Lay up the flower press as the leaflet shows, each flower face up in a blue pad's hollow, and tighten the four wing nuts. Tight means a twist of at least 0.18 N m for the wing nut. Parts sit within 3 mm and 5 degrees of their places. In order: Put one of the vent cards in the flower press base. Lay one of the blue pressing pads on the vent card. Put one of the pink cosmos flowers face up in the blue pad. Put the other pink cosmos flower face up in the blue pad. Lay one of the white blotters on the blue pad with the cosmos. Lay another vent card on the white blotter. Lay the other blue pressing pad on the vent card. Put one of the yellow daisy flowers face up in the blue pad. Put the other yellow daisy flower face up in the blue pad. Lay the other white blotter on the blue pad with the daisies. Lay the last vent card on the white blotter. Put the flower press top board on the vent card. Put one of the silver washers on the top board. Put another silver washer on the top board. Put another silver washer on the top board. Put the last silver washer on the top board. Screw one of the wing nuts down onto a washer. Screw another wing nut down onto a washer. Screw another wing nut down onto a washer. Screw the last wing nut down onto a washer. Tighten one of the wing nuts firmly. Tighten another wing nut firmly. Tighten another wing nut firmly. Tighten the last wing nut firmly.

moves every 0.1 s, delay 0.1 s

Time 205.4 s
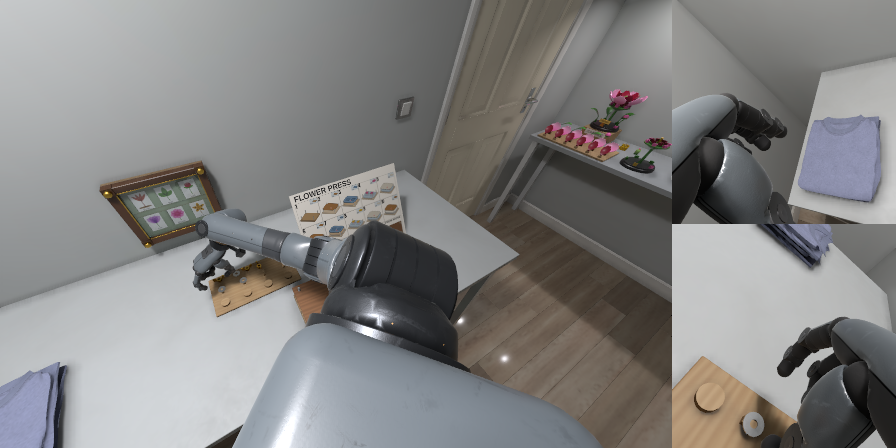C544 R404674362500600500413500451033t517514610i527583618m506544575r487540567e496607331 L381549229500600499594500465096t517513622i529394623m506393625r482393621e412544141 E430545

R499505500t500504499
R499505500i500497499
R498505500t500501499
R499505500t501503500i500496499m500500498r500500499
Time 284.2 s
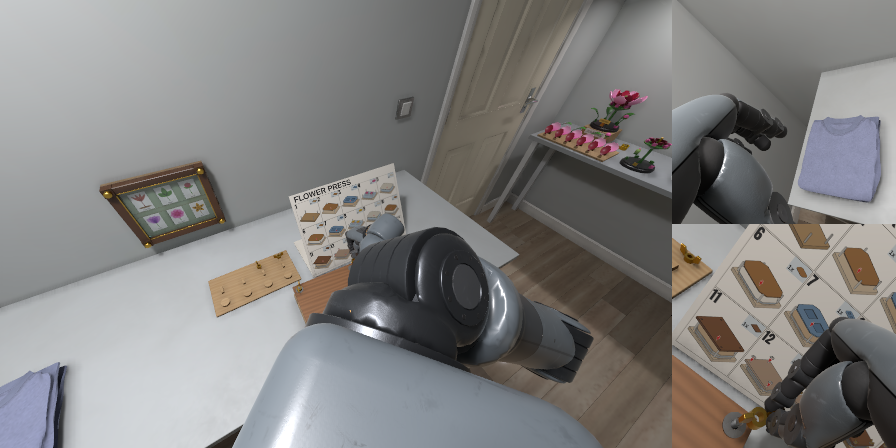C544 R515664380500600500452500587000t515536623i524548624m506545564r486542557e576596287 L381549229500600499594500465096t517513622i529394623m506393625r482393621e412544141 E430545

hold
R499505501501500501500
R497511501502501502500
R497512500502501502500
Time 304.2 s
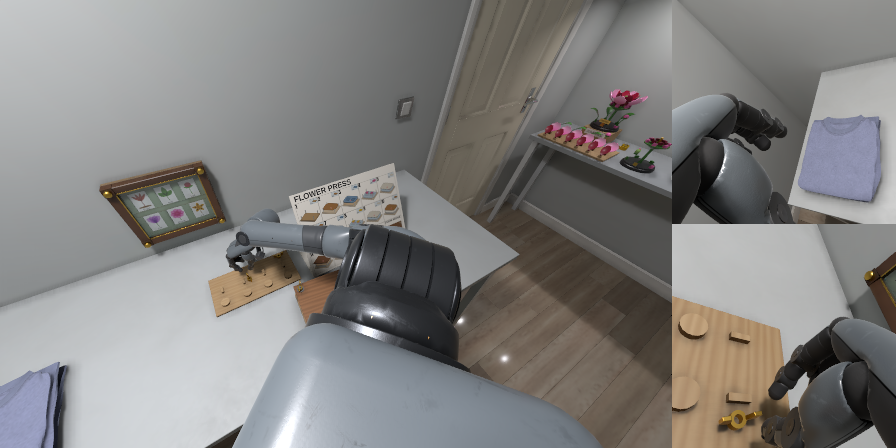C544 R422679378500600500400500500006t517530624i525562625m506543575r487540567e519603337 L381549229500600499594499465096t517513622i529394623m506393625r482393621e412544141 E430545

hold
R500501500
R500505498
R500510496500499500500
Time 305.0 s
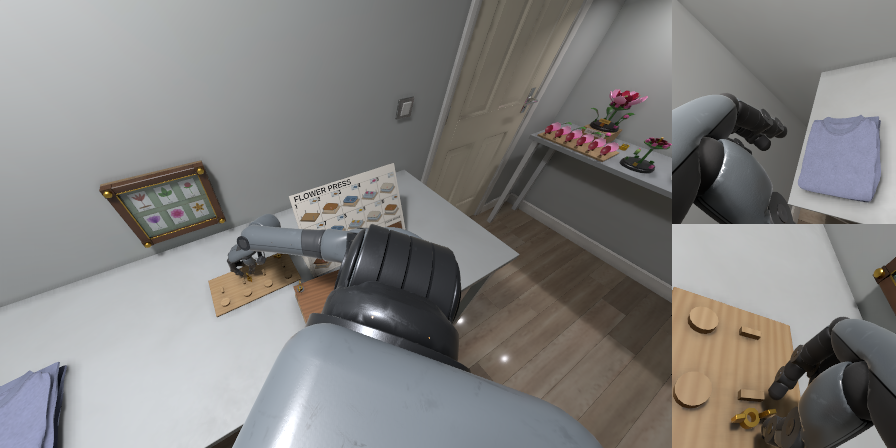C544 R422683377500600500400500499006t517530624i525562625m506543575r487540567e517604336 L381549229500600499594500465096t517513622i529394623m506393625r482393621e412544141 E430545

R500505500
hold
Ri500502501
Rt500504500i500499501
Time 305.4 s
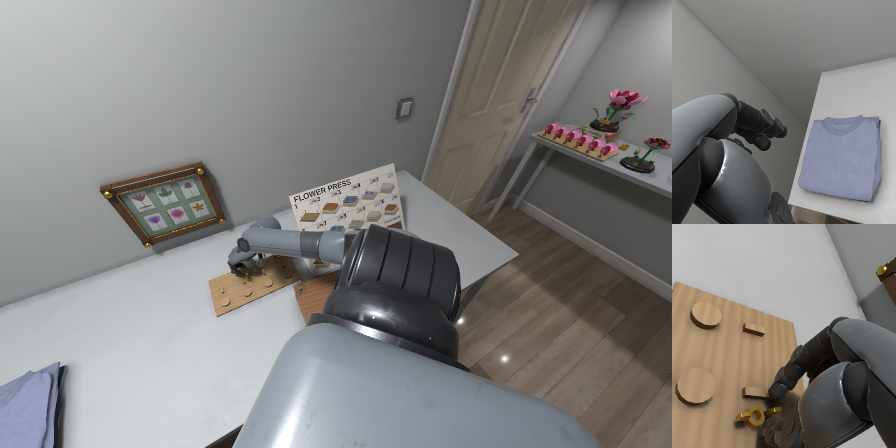C544 R421685377499600500400499499006t517530624i525561624m506543575r487540567e516605335 L381549229500600499594500465096t517513622i529394623m506393625r482393621e412544141 E430545

Rt500506500i500496501
Rt500506500i500495500
Rt500506500i499493500
Rt500506499i499492499
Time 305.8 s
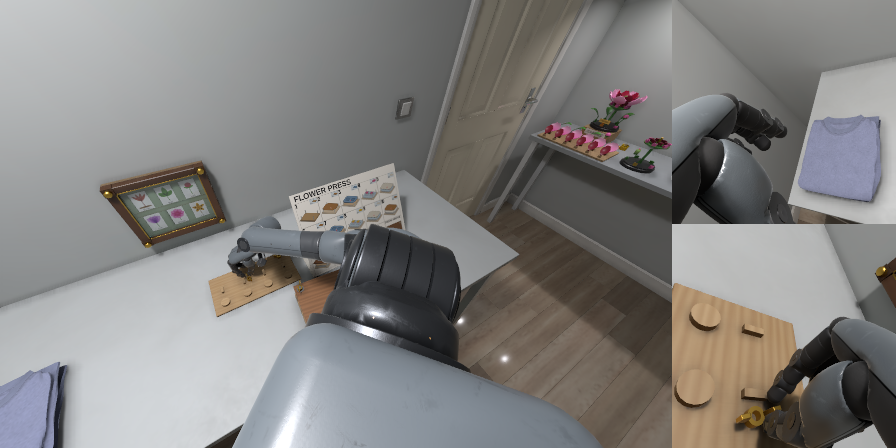C544 R421685377499600500400499499000t517536624i524558626m506543575r487540567e516605335 L381549229500600499594500465096t517513622i529394623m506393625r482393621e412544141 E430545

Rt500506499
Rt500505498i499493497m500500499
Rt501509497i499488495m500500497r500500497
Rt502513495i499485493
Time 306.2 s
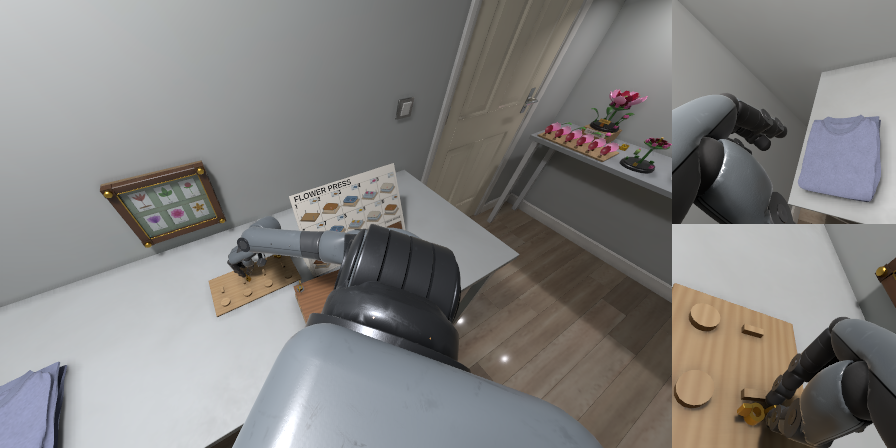C544 R421685377499600500400499499000t516539624i524554625m506544575r487540567e516605335 L381549229500600499594500465096t517513622i529394623m506393625r482393621e412544141 E430545

Ri499486494m500500497r500500497
Rm500500497r500500497
Rm500500497r500500497
Rt504512496m500500497r500500497
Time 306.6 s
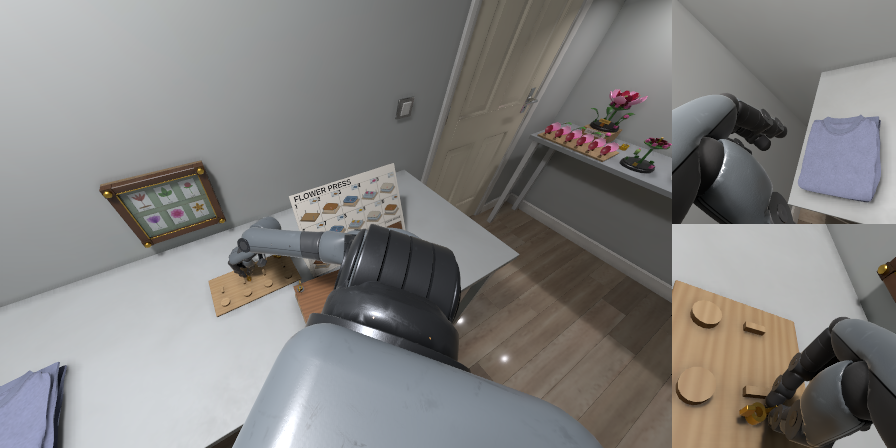C544 R422685377500600500400500499000t515540623i524553625m506544571r487540562e516605335 L381549229500600499594500465096t517513622i529394623m506393625r482393621e412544141 E430545

R501500500
R500493500m500500497r500500497
R500485499500499500500
R501478491500496500500m500500497r500501498
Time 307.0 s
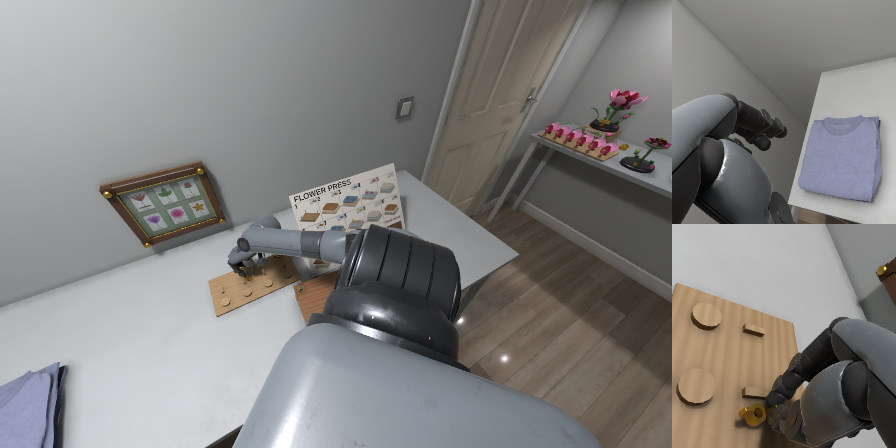C544 R422683376500600500400500499000t515540623i524553625m506544567r487540559e517605335 L381549229500600499594499465096t517513622i529394623m506393625r482393621e412544141 E430545

R504475481500491500500
R505479471500486500500
R507486463499483500500m500501498r500501499
R508490460499481500500
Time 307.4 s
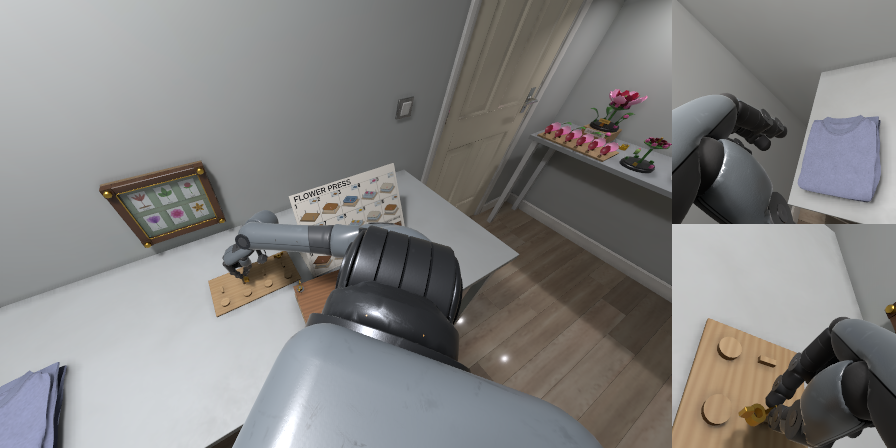C544 R423674367500600501401500483000t515540623i524553625m506544565r487541558e524602337 L381549229500600499594499465096t517513622i529394623m506393625r482393621e412544141 E430545

R507490460499481500500
R507490460499481499500
R507489459500480499500
R507489459500480500500
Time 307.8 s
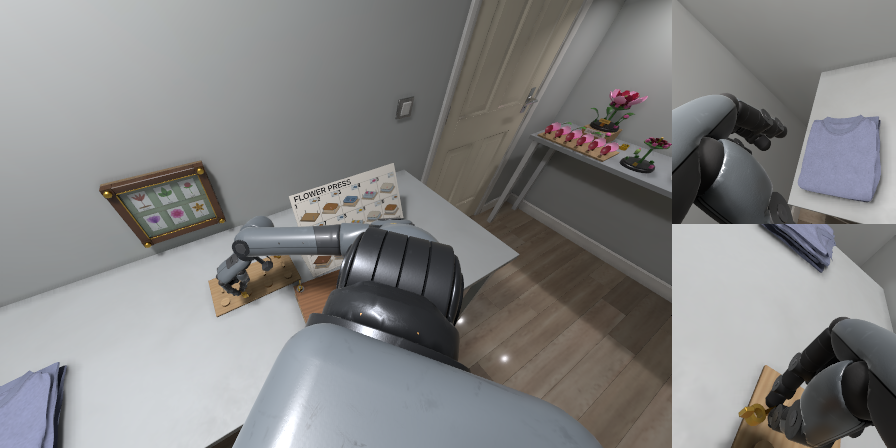C544 R427669349500600500410500455000t515540623i524553625m506545563r487542557e530600338 L381549229500600499594499465096t517513622i529394623m506393625r482393621e412544141 E430545

R507490460499481500500
R507490460499481500500
R508490460499481500500
R508490460499481499500
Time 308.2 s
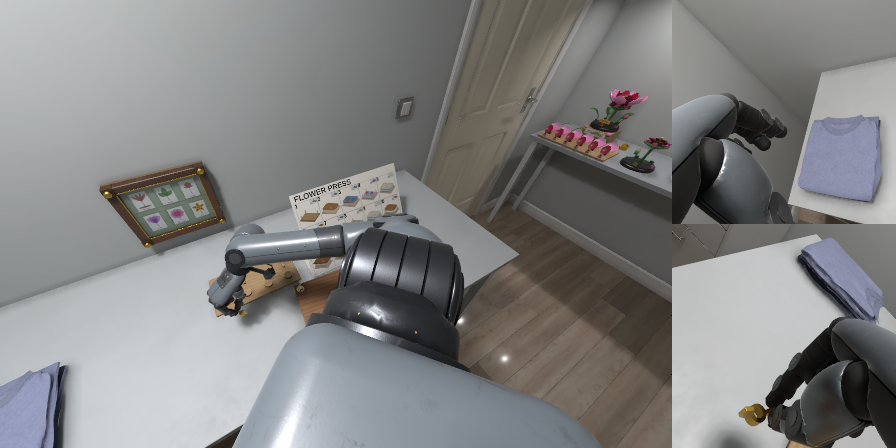C544 R430665331499600501428500431000t515540623i524553625m506545563r487542557e532598339 L381549229500600499594499465096t517513622i529394623m506393625r482393621e412544141 E430545

R507489460499481499500
R507489460499481500500
R507490460500481500500
R507490460500481500500
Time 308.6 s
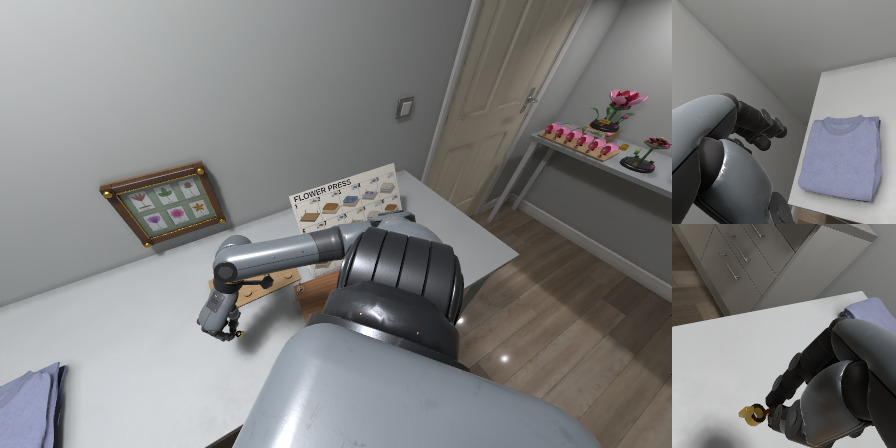C544 R434660313500600500450500413000t515540623i524553625m506545563r487542557e531597340 L381549229500600499594499465096t517513622i529394623m506393625r482393621e412544141 E430545

R506490462499482500500
R505492469499485499500t505513496r500501499
R504494477500489499500
R502497488
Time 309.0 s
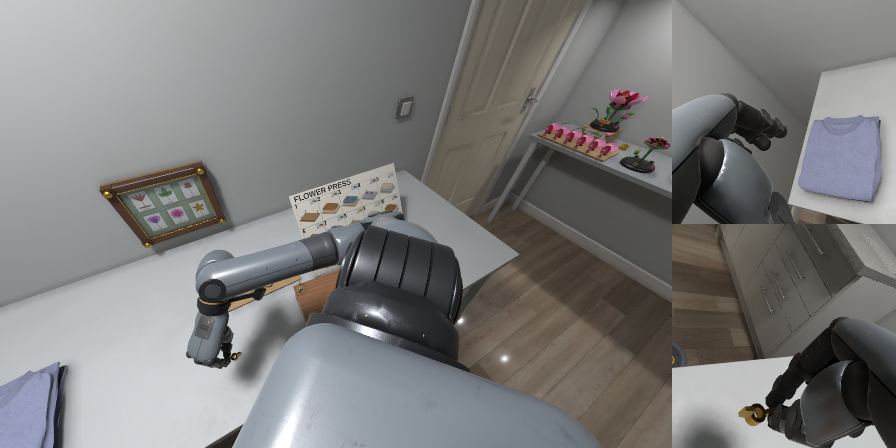C544 R436656298500600500474500404000t516540623i524553625m506545563r486543557e526597340 L381549229500600499594500465096t517513622i529394623m506393625r482393621e412544141 E430545

R501499497
R501500500499500500500
hold
hold
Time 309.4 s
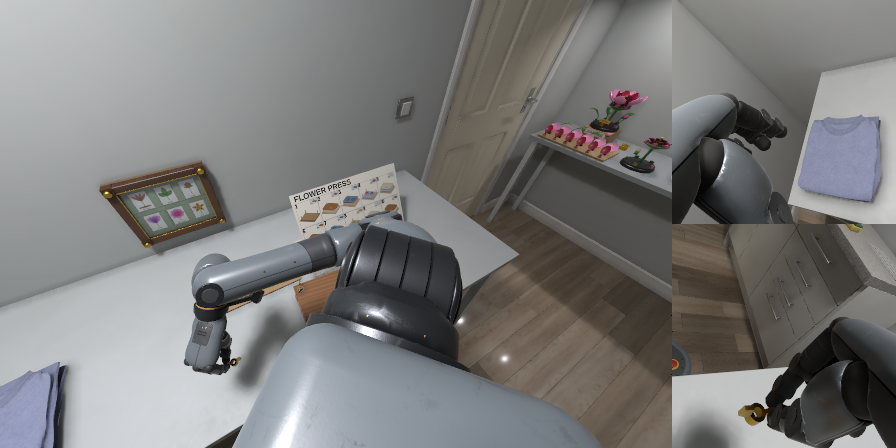C544 R437656296500600500476500403000t516540623i524553625m506545563r486543556e525598340 L381549229500600499594500465096t517513622i529394623m506393625r482393621e412544141 E430545

hold
B500500493
B501500480
B501500464
R501500502 L501500503 B501500450
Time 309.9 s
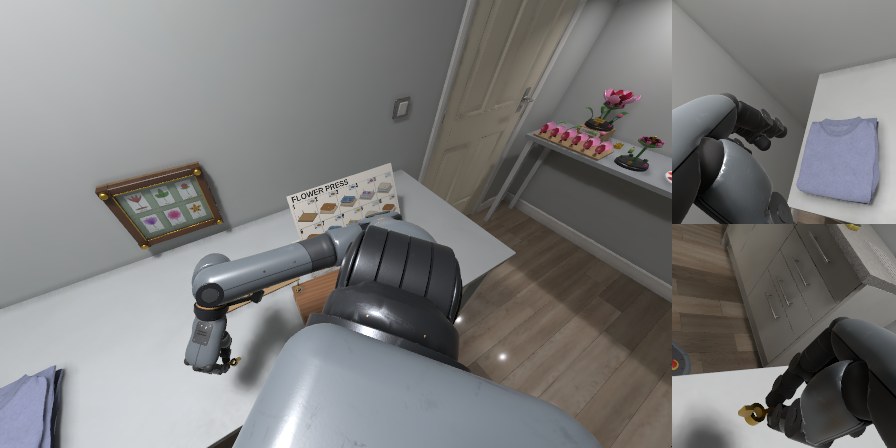C544 R437656296500600500476500403000t516540623i524553625m506545563r486543556e525598341 L381549229500600499594500465096t517513622i529394623m506393625r482393621e412544141 E430545

B502500440
R501500502 B503500433
L500499501 B502500429
B502500427
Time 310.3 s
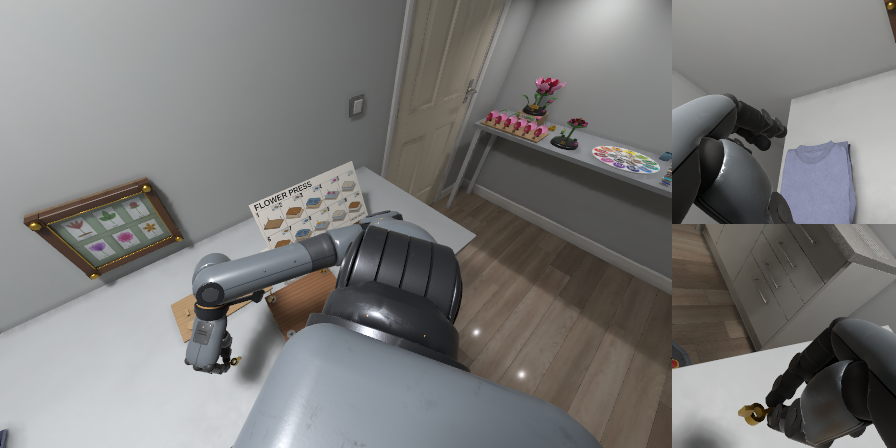C544 R437656296500600500476500403000t516540623i524553625m506545563r486543556e525598340 L381549230500600499594500465096t517513622i529394623m506393625r482393621e412544141 E430545

B502500428
L501500500 B502500432
B502500439
B502500449
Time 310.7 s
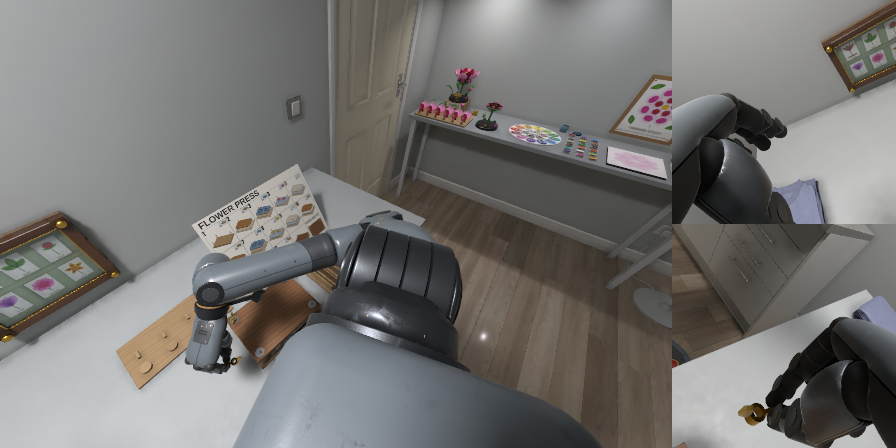C544 R437656296500600500476500403000t516540623i524553625m506545563r486543556e525598340 L381549230500600499594499465096t517513622i529394623m506393625r482393621e412544141 E430545

B501500461
L500500497 B501500475
R500499498 B501500489
R499500498 L500499497
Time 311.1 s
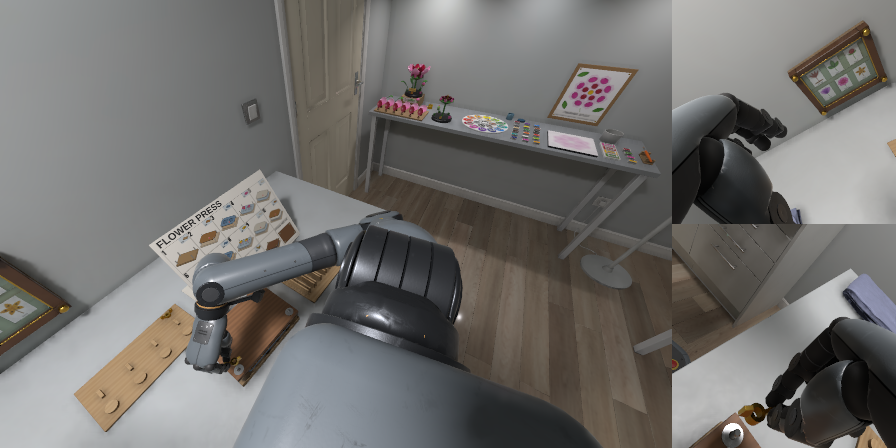C544 R437656296500600499476499403000t516540623i524553625m506545563r486543556e525598340 L381549230500600499594499465096t517513622i529394623m506393625r482393621e412544141 E430545

hold
hold
hold
hold
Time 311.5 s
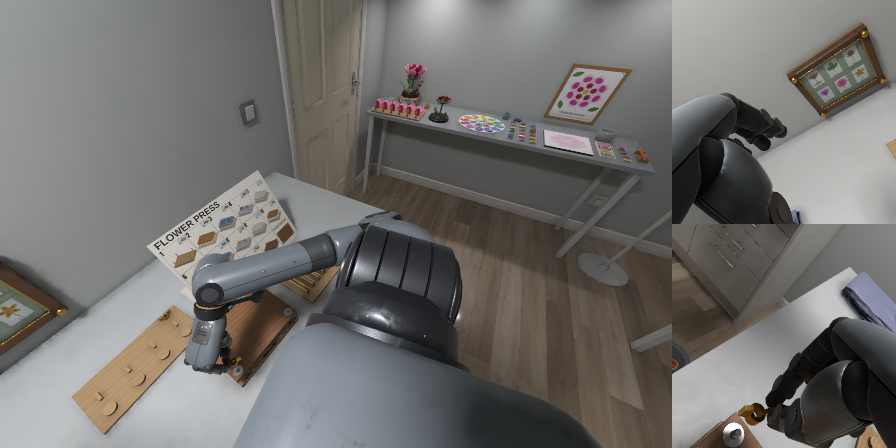C544 R437656296500600500476500403000t516540623i524553625m506545563r486543556e525598341 L381549229500600499594499465096t517513622i529394623m506393625r482393621e412544141 E430545

E505501
E526506
E557514
E589522
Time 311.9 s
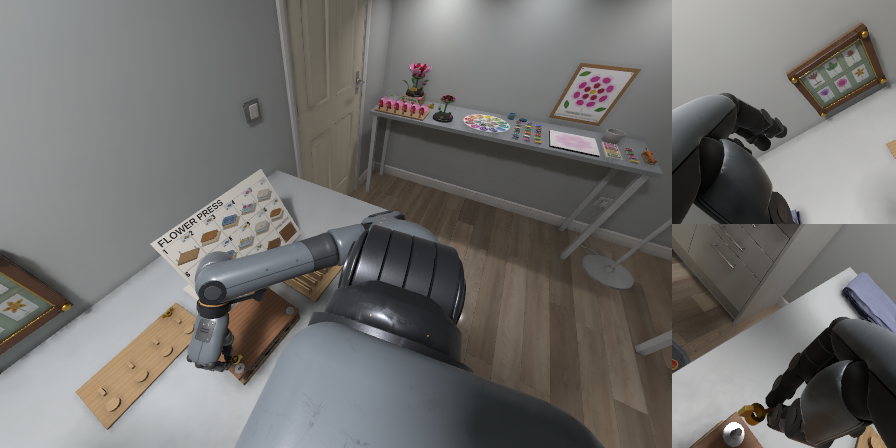C544 R439656298500600500473500404000t516540623i524553625m506545563r486543556e528598340 L381549233500600499593500463096t517513622i529394623m506393625r482393621e409544143 E432545

E611528
E617530
E606527
E577520
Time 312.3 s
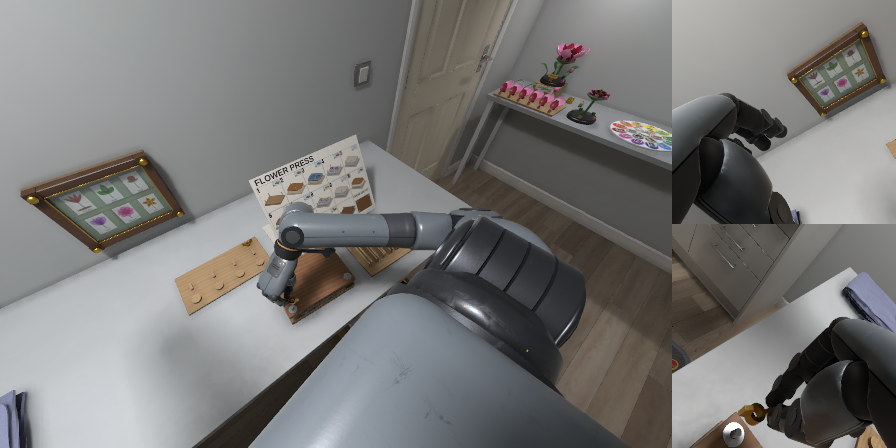C550 R473654319500600500436500423000t516540623i524553625m506545563r486543556e571595319 L394547283500600499569500427096t517513622i529394623m506393625r482393621e382541190 E457551

hold
hold
hold
Rt506513495i499487495
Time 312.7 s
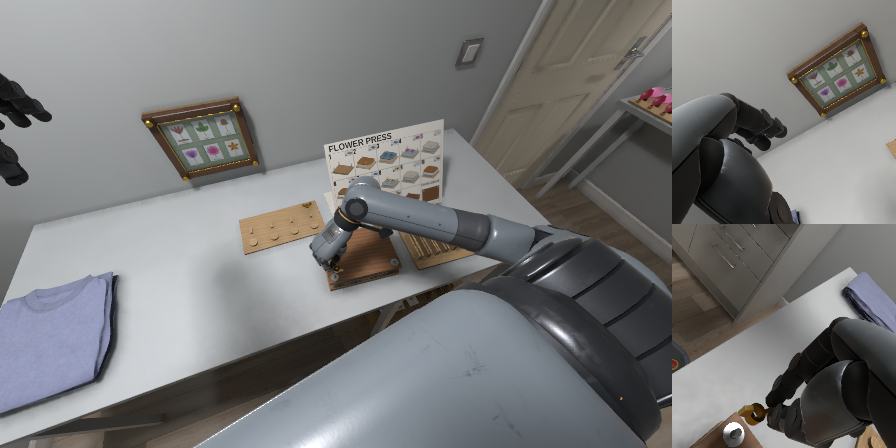C554 R497652324500600500418500443000t516540623i524553625m506545563r486543556e592594299 L411546310500600499548500412096t517513622i529394623m506393625r482393621e376540223 E472555

hold
hold
hold
R500500500500504500500
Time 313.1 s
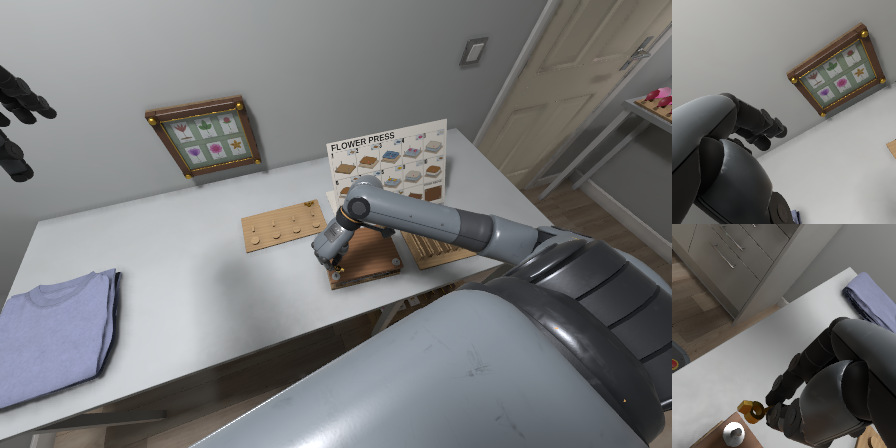C554 R497652324500600500418500443000t517541623i524554625m506545563r486543556e593594298 L412546311500600499547500412096t517513622i529394623m506393625r482393621e376540224 E472555

R501500500500508501500
R502500501501512501500
R502501501501516501500
R501501500501518502500
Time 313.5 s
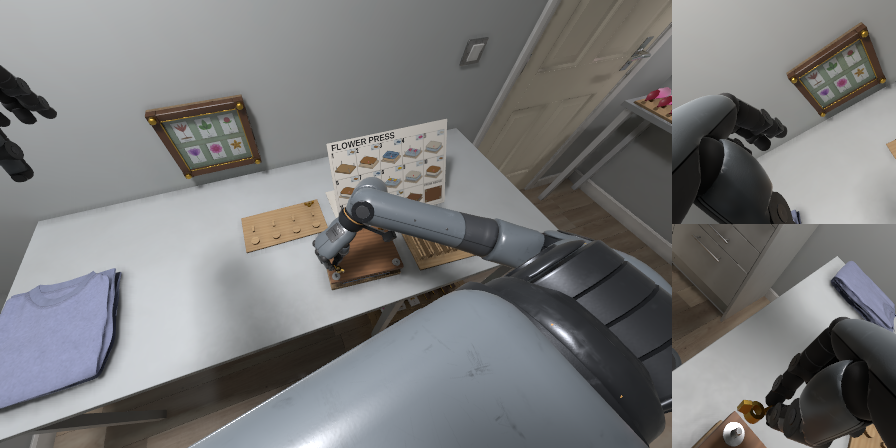C554 R498652324499600500412499453000t517541623i524554625m506545563r486543556e595594295 L412546311500600499547499412096t517513622i529394623m506393625r482393621e376540224 E472555

R501501500501518502500
R502501501501518501500
R502501501501518501500t504512496i499486494
R502501501501518502500
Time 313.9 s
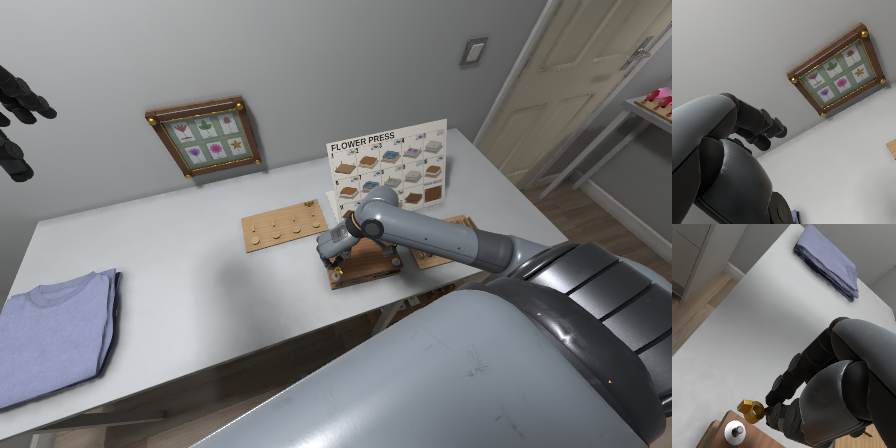C554 R498653325497600502402498479000t517541623i524554625m506545563r486543556e599595287 L412546311500600499547499412096t517513622i529394623m506393625r482393621e376540224 E472555

R502501501501518502500
R502502501501519501500
R501501500501518501500
R502501500501518501500e494514468
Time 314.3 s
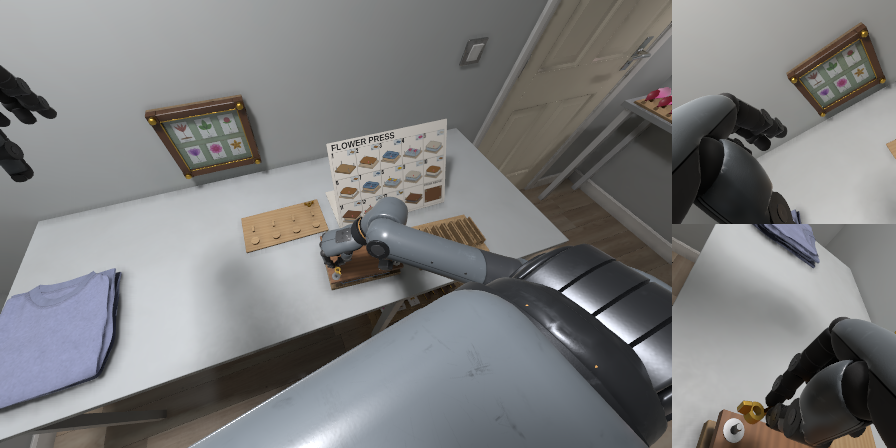C554 R499654326496600503400495507000t517540623i524553625m506545563r486543556e600598277 L412546311500600499547499412096t517513622i529394623m506393625r482393621e376540224 E472555

R502502501502518501500
R502502501502518501500
R501501501501518501500t503513495
R501501501501518501500
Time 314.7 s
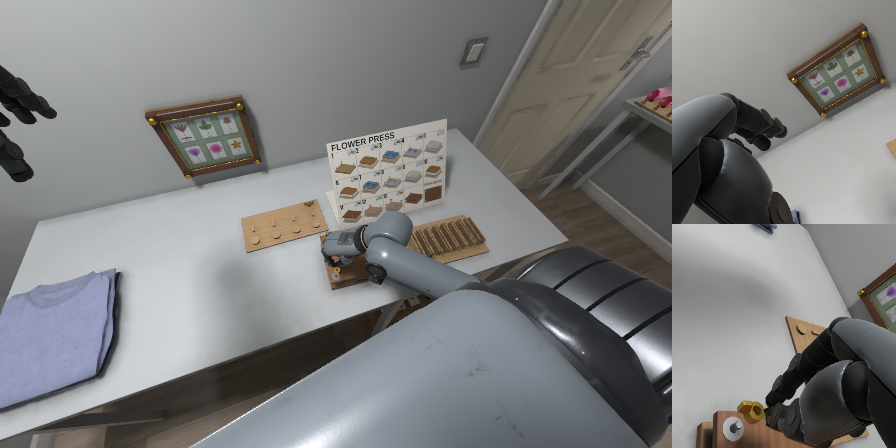C554 R500654326495600506406493534000t517540623i524553625m506545563r486543556e596604263 L412546311500600499547499412096t517513622i529394623m506393625r482393621e376540224 E472555

R502501501501518501500
R502501501501518501500
R501501500501518501500
R501502500501518501500
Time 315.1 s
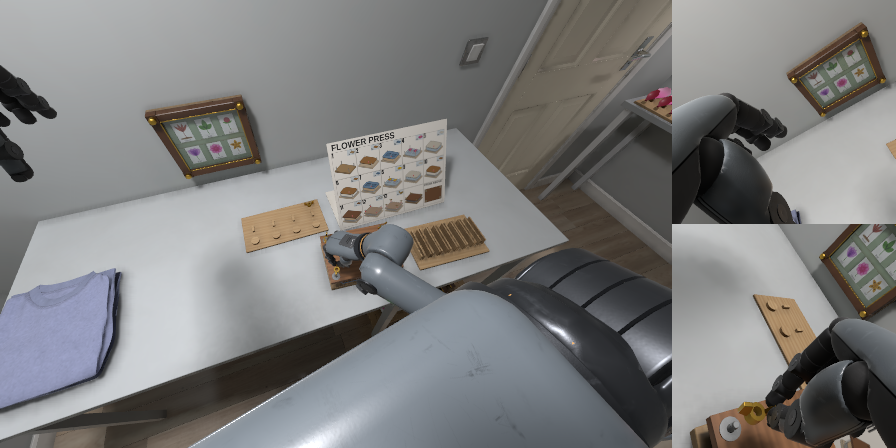C554 R501655327495600508419491558000t516540623i524553625m506545563r486543556e589609249 L412546311500600499547499412096t517513622i529394623m506393625r482393621e376540224 E472555

R502502501502518501500
R502501501502518501500
R501502501501517501500e476503478
R500508501501512501500e489501490
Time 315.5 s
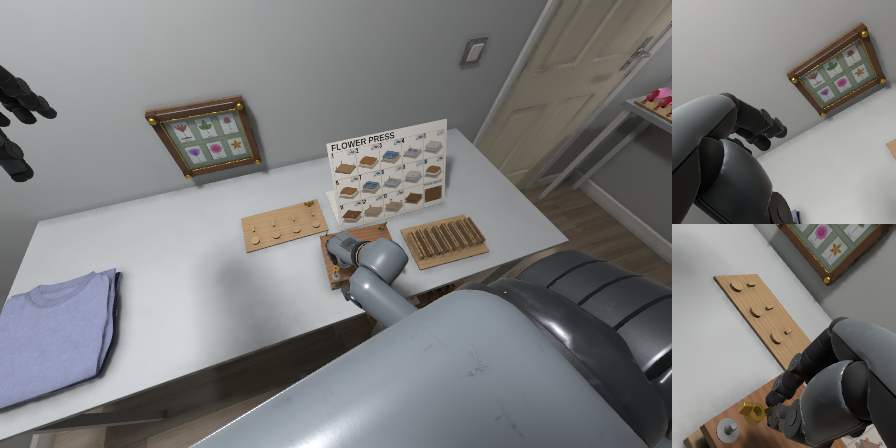C554 R502655327496599511439489578000t516540623i524553625m506545563r486543556e577612236 L412546311500600499547499412096t517513622i529394623m506393625r482393621e376540224 E472555

R500513500501507501500e495500495
R501510500500503500500
hold
hold
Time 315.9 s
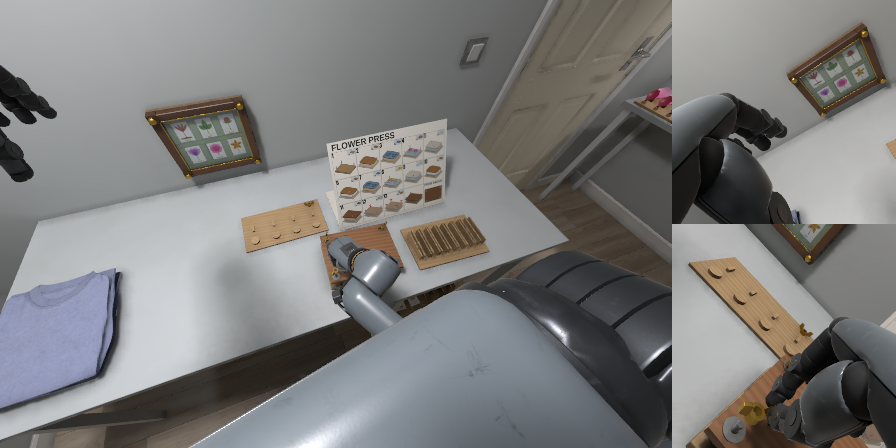C554 R502659327496599512449488585000t516540623i524553625m506545563r486543556e574612233 L412545311500600499547499412096t517513622i529394623m506393625r482393621e376540224 E472555

hold
R501504500501500502500
R502509501502500504500
R503510501502500504500
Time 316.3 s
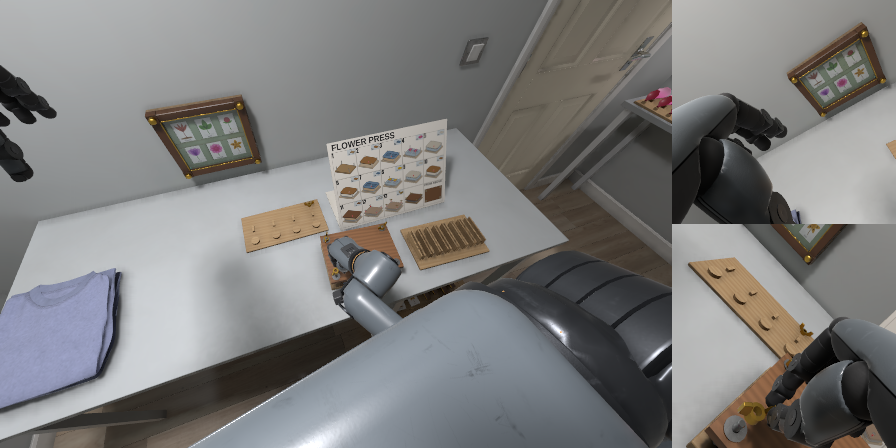C554 R502660328494599513450486585000t516540623i524553625m506545563r486543556e574612233 L412545311500600499547500412096t517513622i529394623m506393625r482393621e376540224 E472555

R502509500501500503500
R501505500
R500502500
hold
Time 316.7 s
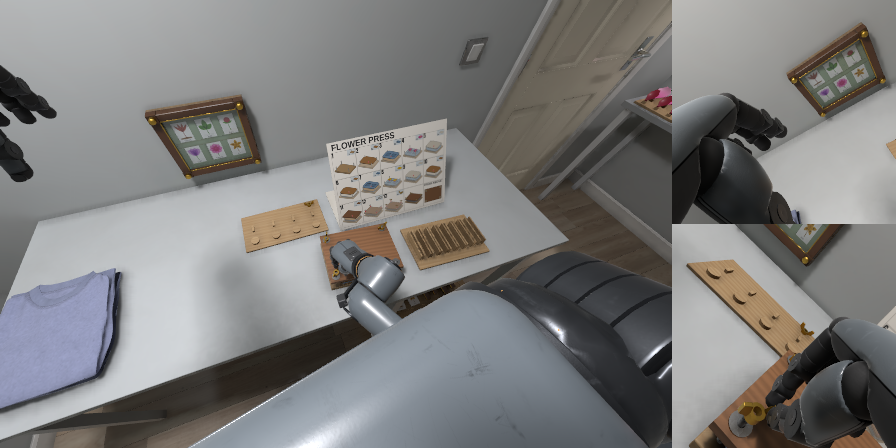C554 R502663328491599514450483585000t516540623i524553625m506545563r486543556e574611231 L412545311500600499547500412096t517513622i529394623m506393625r482393621e376540224 E472555

hold
R500500500
R500501500
R500503500
R500505500
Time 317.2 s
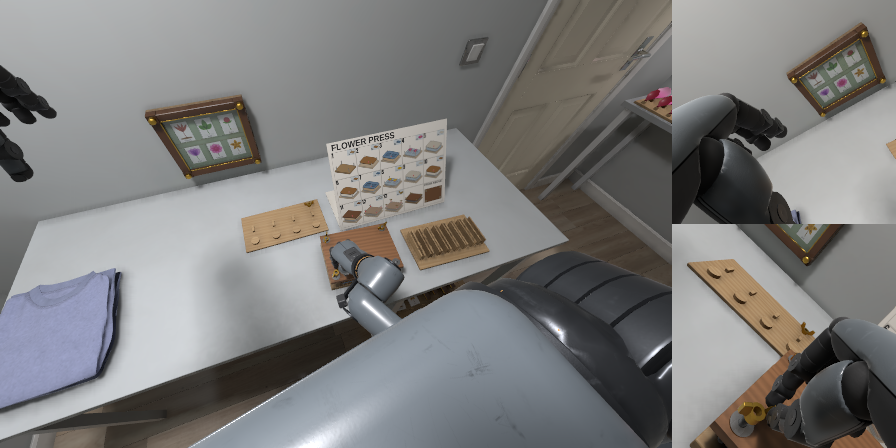C554 R502664328491599514450483585000t516540623i524553625m506545563r486543556e574611231 L412545311500600499547500412096t517513622i529394623m506393625r482393621e376540224 E472555

R500506500
R500506500
hold
hold
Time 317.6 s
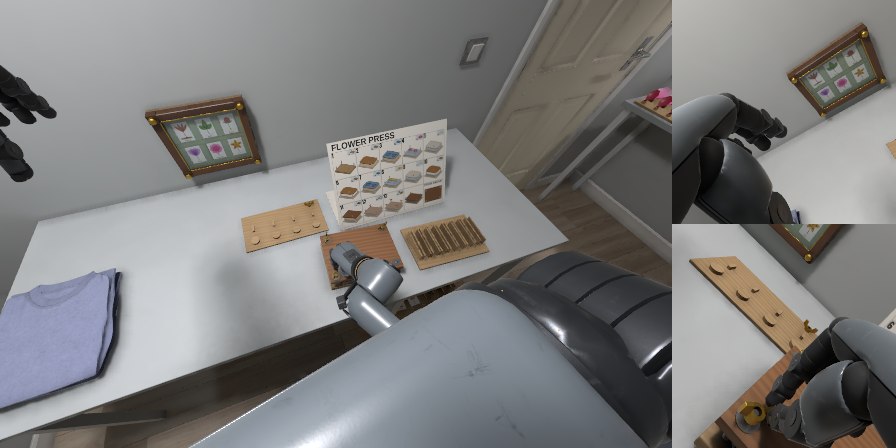C554 R502666328491598515450483585000t516540623i524553625m506545563r486543556e574612231 L412545311500600499547500412096t517513622i529394623m506393625r482393621e376540224 E472555

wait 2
Rt503510497i499490496
Rt501503499i500497499
Rt500499500i500501500
Rt500499500i500501500
Rt500498500i500502500
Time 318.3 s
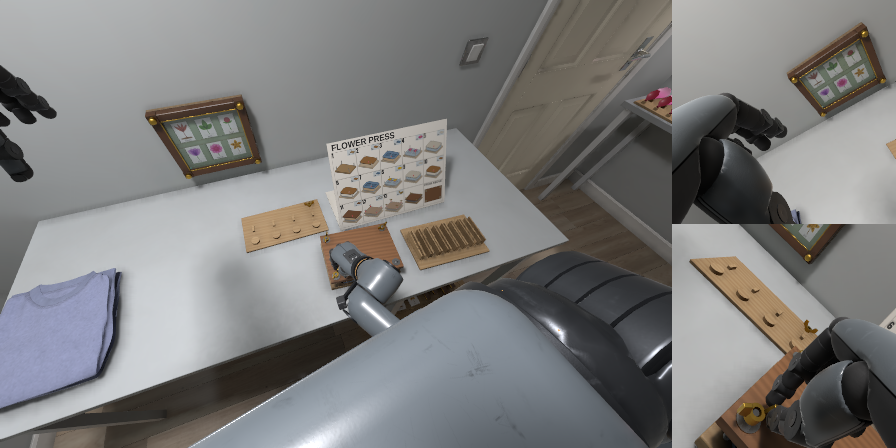C554 R502666328491599515450483585000t516539623i524554625m506545563r486543556e574612231 L412545311500600499547500412096t517513622i529394623m506393625r482393621e376540224 E472555

Rt500498500i500502500
Rt501494500i501506500m500500502r500499502
Rt501489500i501511499m500500506r500499505
Rt500484500i501515499r500499505
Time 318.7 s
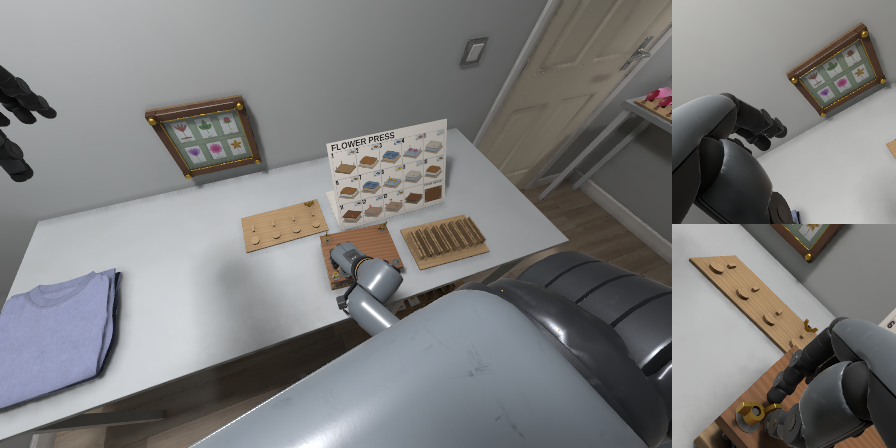C554 R502666328491599514450483585000t517535623i524558625m506545564r487542557e574612231 L412545311500600499547499412096t517513622i529394623m506393625r482393621e376540224 E472555

Rt500486500i501514500m500500506r500499505
Rm500500505r500499505
Rm500499505r500499505
hold
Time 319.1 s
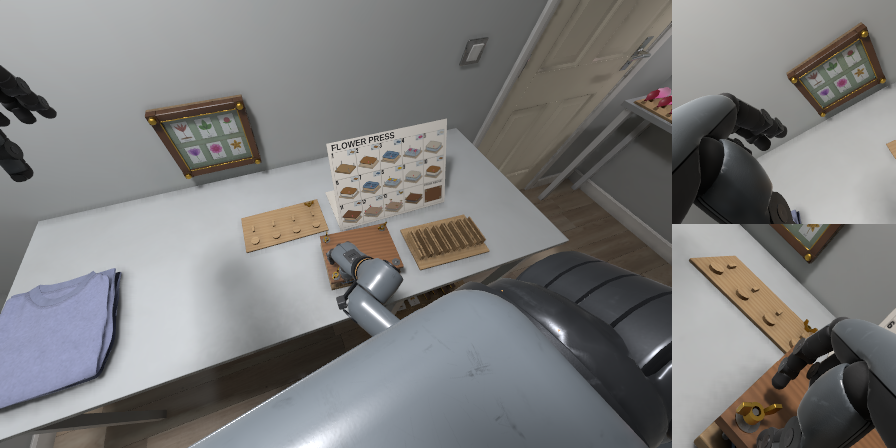C554 R502666328491599514450483585023t517520623i526574625m506544572r487541564e574612231 L412545311500600499547500412096t517513622i529394623m506393625r482393621e376540224 E472555

hold
hold
R501500499499500499500
R501500497497500498500
R502500495497500498500
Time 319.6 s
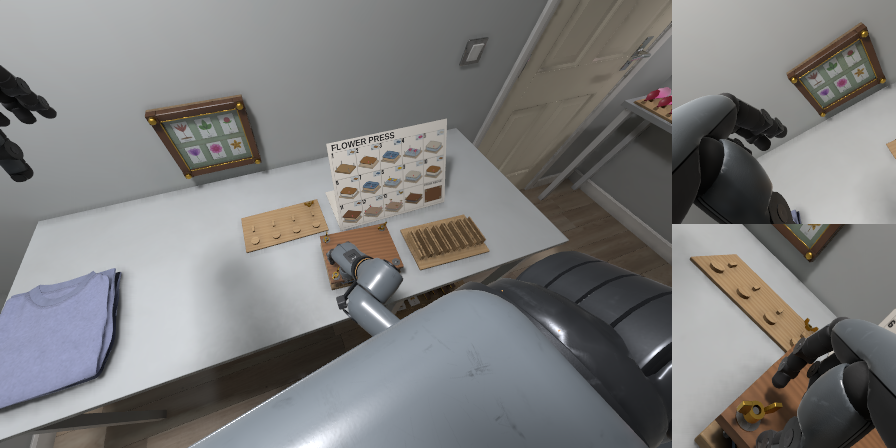C554 R502666328492599513450484585023t517519623i526574625m506543574r487541566e574612231 L412545311500600499547500412096t517513622i529394623m506393625r482393621e376540224 E472555

R503500493497500498500
R504501492496500498500
R504500493497500498500
R504499496497500498500
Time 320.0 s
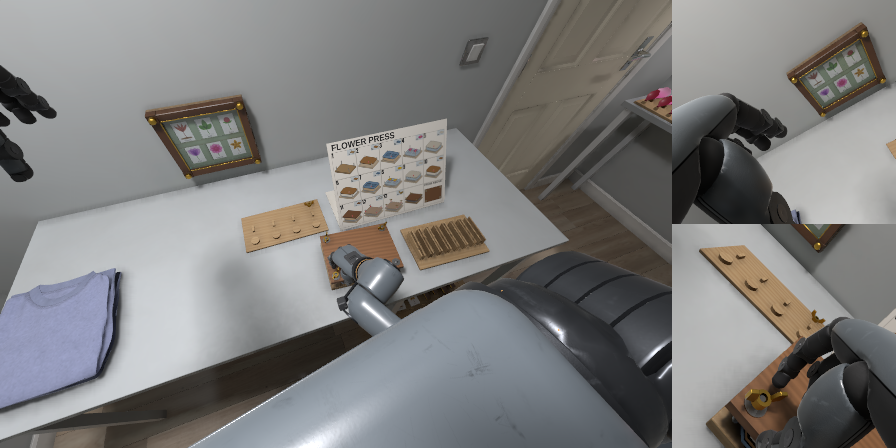C554 R504667324495600508450490586023t517519623i526574625m506543574r487541566e575611231 L412545311500600499547500412096t517513622i529394623m506393625r482393621e376540224 E472555

R504499500497500498500
R506499501497500498500
R510499499496501498500
R513499494497501498500
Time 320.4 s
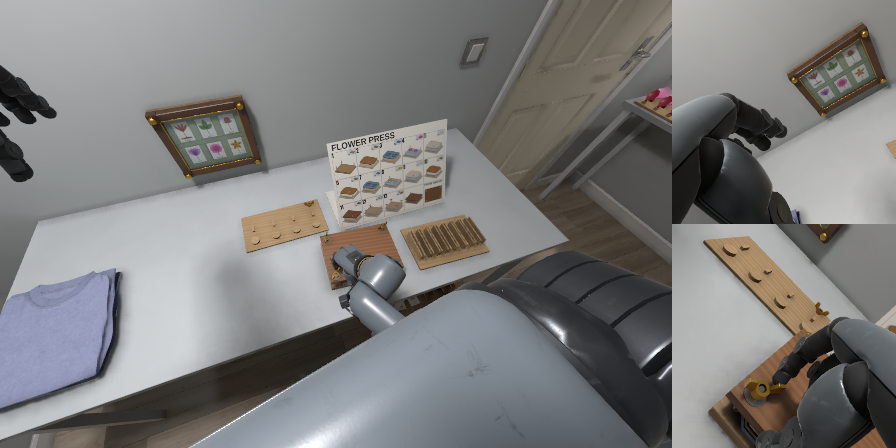C554 R506666324498600504450496586024t517519623i526576625m506543574r487541566e576611232 L412546311500600499547499412096t517513622i529394623m506393625r482393621e376540224 E472555

R513500488497500498500i500497499
R507500483
R498500479i499495499
R487500483
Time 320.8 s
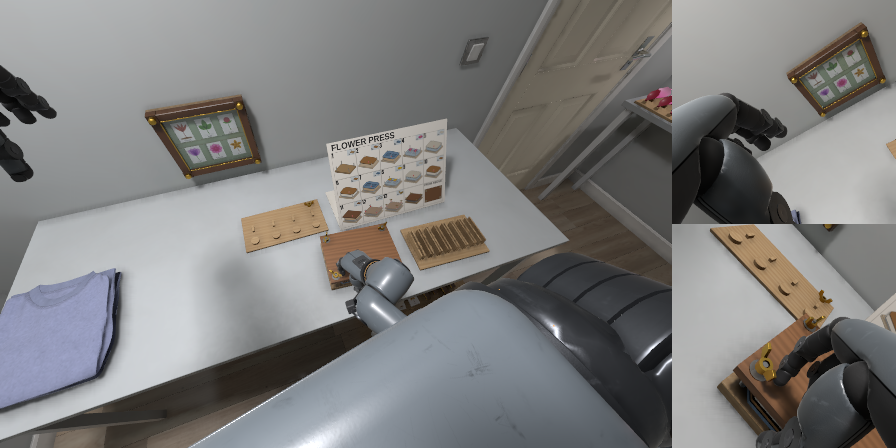C555 R510666318500600500450500587025t517519623i526576625m506543574r487541566e579608229 L412545311500600499547499412096t517513622i529394623m506393625r482393621e375540224 E472555

R480500490
R478500501i500498500
R481500511i500500501e493513519
R490500518i500502501e499512524
